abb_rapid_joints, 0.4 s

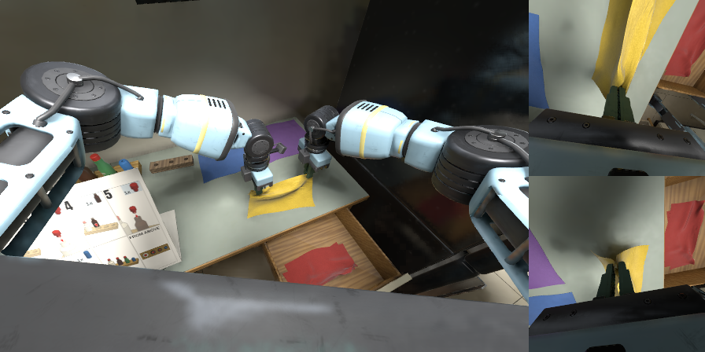R joints 100 13 -106 60 -86 73 -71, 582 -107 897, 0 0 -100, -88 -47 0, 8. L joints 111 12 -122 83 102 -61 4, 492 58 901, -1 0 -100, -88 -47 1, 2. Torso joints 488. Base. Head 5 50. Camera 129 7 1407, 64 6 -77, 9 -100 0
T_ROB_R: MoveAbsJ [99.6,13.3,-105.6,60.0,-86.2,73.1,-71.3], vmax, fine, tool0;
T_ROB_R: g_MoveTo 8.4;
T_ROB_L: MoveAbsJ [111.3,12.1,-121.6,83.4,101.8,-61.1,4.5], vmax, fine, tool0;
T_ROB_L: g_MoveTo 1.7;
Set_torso [487.9];
Set_base [0.0,0.0,0.0];
Set_head [5.1,50.0];

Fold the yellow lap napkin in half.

T_ROB_R: MoveAbsJ [103.4,17.7,-104.8,67.6,-85.5,75.6,-68.8], vmax, fine, tool0;
T_ROB_R: g_MoveTo 5.0;
T_ROB_L: MoveAbsJ [115.2,11.8,-120.6,86.6,104.1,-62.8,6.5], vmax, fine, tool0;
T_ROB_L: g_MoveTo 0.9;
